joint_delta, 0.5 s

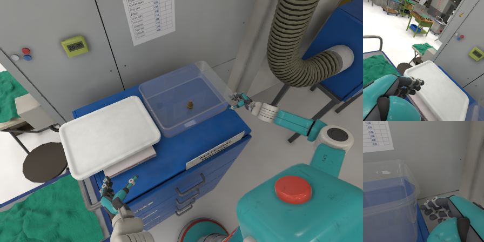R joints 58 86 -73 96 -142 16 -60, 408 -340 46, 63 53 -57, 64 -77 0, 51, tips 10 1 82, 14 61 83, 3 61 82, -8 61 80, -18 62 71. L joints 56 52 -7 136 58 -99 135, 345 161 237, 64 -71 -29, -61 -70 37, 63, tips 10 8 81, 14 -69 82, 3 -70 83, -8 -70 80, -19 -69 68. Torso joints 471. Camera 169 144 707, 38 -35 -86, -64 -77 3

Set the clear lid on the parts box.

R498483504489488506508500t500500500i500500500r500501499l500500500 L500500501501500500500500
